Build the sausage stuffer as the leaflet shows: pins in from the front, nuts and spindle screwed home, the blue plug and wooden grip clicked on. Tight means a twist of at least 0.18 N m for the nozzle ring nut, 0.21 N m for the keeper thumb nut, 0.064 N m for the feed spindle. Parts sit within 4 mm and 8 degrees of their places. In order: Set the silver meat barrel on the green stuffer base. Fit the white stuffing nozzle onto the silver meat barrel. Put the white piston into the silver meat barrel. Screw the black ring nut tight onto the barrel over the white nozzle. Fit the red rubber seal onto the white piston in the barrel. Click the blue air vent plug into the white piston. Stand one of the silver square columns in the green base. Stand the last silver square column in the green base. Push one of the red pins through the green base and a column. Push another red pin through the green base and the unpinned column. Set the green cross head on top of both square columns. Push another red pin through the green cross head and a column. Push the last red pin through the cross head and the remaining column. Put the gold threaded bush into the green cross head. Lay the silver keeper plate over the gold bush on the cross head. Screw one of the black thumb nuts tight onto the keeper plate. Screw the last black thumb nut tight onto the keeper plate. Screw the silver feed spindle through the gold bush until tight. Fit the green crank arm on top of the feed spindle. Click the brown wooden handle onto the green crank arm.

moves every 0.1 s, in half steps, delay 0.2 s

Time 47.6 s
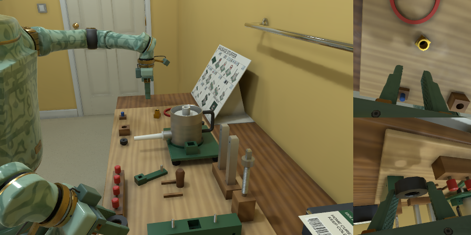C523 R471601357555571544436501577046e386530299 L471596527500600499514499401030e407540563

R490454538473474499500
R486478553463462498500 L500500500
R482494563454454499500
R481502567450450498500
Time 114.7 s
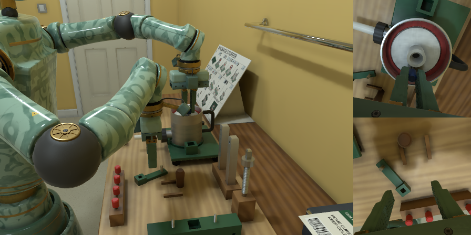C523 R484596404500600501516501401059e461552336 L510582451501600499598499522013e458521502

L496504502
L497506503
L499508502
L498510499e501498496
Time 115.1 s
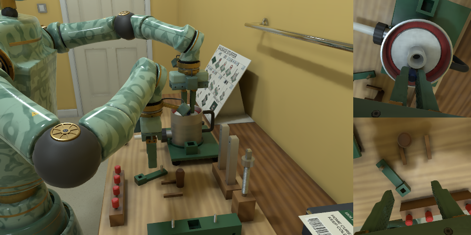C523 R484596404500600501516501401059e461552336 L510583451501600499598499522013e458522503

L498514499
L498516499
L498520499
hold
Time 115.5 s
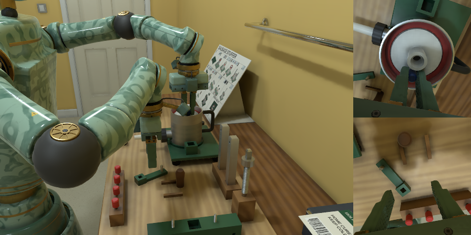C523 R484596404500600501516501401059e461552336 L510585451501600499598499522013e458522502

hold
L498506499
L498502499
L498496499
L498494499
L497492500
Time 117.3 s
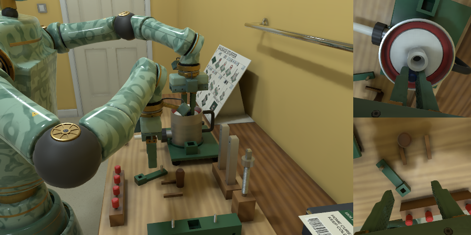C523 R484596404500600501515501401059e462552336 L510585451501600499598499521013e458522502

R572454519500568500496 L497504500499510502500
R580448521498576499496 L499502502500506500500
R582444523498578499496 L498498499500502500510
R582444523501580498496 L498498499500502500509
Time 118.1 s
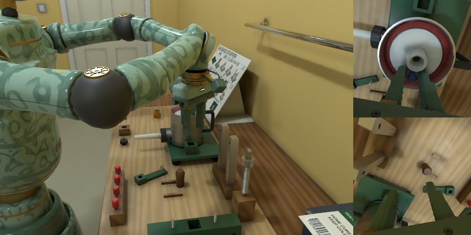C523 R516576412499600501424500435044e474531357 L509585450501600499599499512022e458522502

R561468516500560497500 L496446505
R541490510500540497500 L491454524
R521512506500520497500 L485472547
R507520503500508497500 L479494573
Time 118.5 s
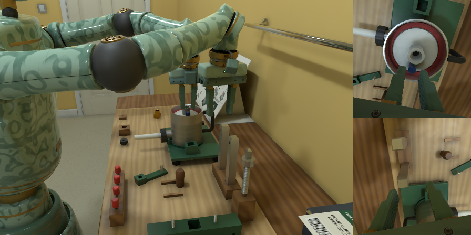C523 R530568416499600501403499475044e476525368 L509577451501600499599499513022e457518503

R502516501 L473512594e480490592
L468520606
L467522610
L469524609
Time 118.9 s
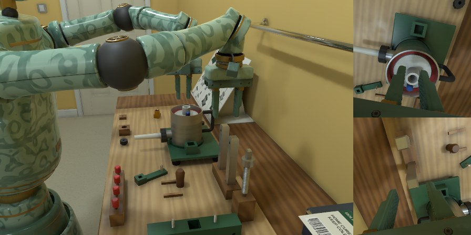C523 R533572416500600500401500485044e477527371 L505576469502600499599499512022e453515524

R500500500 L469526609
L467526610
L467526607
L469526609
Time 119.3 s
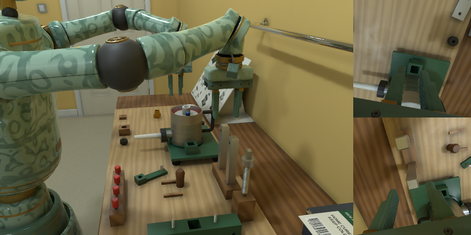C523 R533572416501600501401501485044e477527371 L499581492502600499599499512022e443519544

L469524609
L469524609
L467524610e440518552
L466524609e439516546
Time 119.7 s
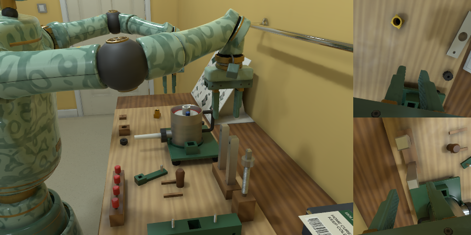C523 R533572417501600501401501485044e477527371 L493587516502600499599499512022e431524560

L468524606e439516541
L470524604
L471520600
L477516576
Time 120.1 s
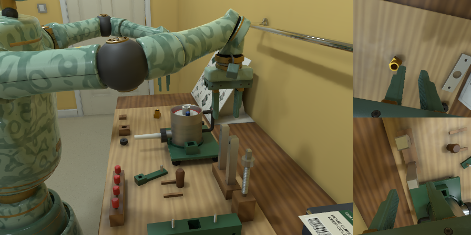C523 R533572417501600500401501485044e477527371 L486592540501600499599499512022e417528569

L487510548
L494504523
L497500507
hold
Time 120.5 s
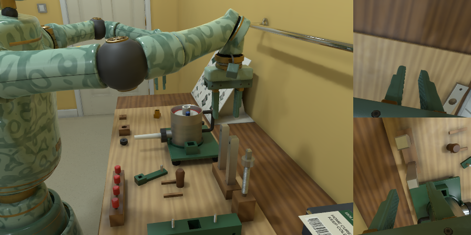C523 R533572417501600500401501485044e477527371 L483596555501600499599499512022e412530572

hold
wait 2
R498498499 L500500497
hold
hold
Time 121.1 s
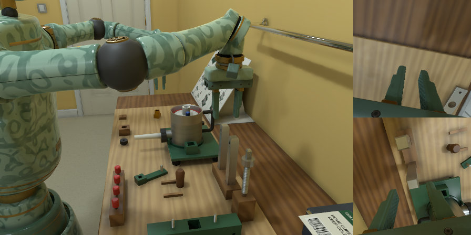C523 R533572417501600500401501485044e477527371 L483596555501600500599499513022e412530572

R498498499
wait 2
R498516499
R497532500
R497538500
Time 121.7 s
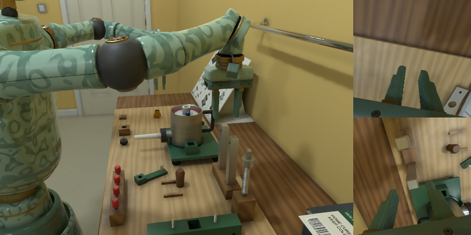C523 R533573416501600500401501485044e477528370 L482596555501600500599499512022e412530572

R498532499
R498530499
R498526499500500500500
R498520499
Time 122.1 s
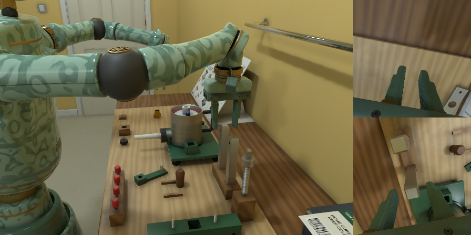C523 R532581416501600500401501485044e477532370 L483596555501600500599499512022e412530572

R498512499
hold
hold
R500500500500500500460
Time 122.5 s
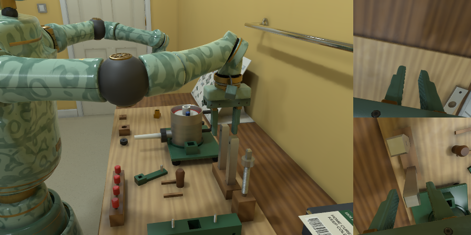C523 R532584416500600500401501485044e477534369 L483596555501600500599499513022e412530572

R500500500500500500460
R497498500500500500464
R498498499
R500496500
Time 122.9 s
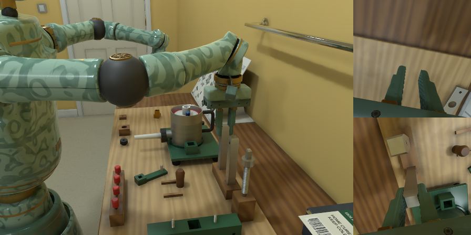C523 R532584416500600500401500485020e477534369 L483596555501600500599499513022e412530572

R500484500
R497472500
R497466500
R498462499
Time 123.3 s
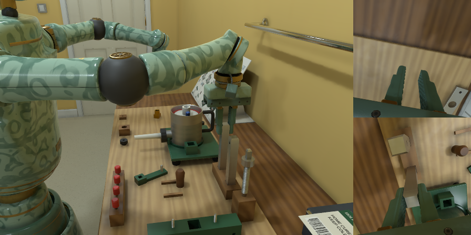C523 R532581416500600500401500485020e477532370 L483596555501600500599499512022e412530572

R500462500
R500462500
R499470502
R498478499
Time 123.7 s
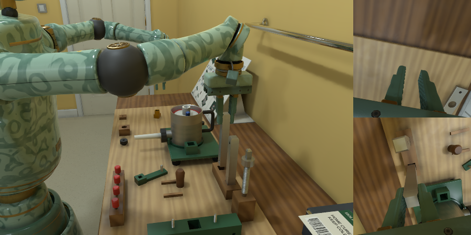C523 R532574416500600500401500485020e477528370 L483596555501600500599499513022e412530572

R498488499
hold
hold
R499480502
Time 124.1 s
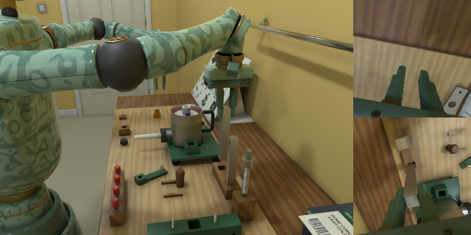C523 R532571416500600500401500485020e477527371 L483596555501600500599499512022e412530572

R499456502
R497424500
R495404503
R489406520
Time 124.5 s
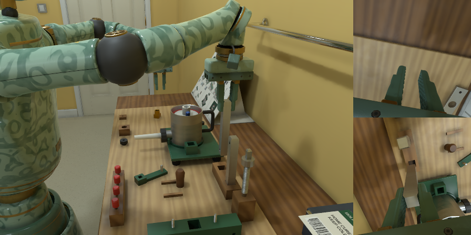C523 R532562416500600500401500485020e476522372 L483596555501600500599499513022e412530572

R481422539
R472450563
R462472582
R454488594
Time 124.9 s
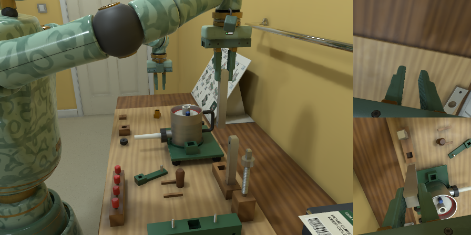C523 R529546425500600500401500485020e474512381 L483596555501600500599499513022e412530572

R451494602
R450498606
R450498606
R450498606
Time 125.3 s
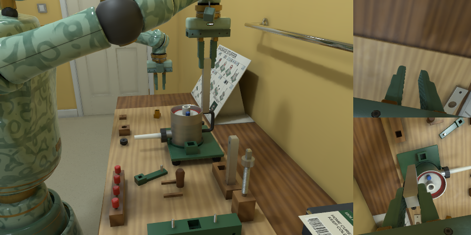C523 R519545447500600500401500485020e472510395 L483596555501600500599499513022e412530572

R450500603
R456506593
R461518579
R472538557
